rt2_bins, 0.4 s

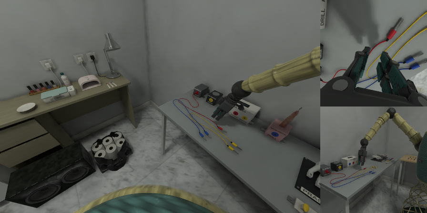R 751 -158 79, 13 19 -97, -94 33 -6, 28. Base. Camera 130 26 605, 72 24 -65, 32 -95 0

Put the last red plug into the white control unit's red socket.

0 103 112 110 95 150 88 190 128 128 128
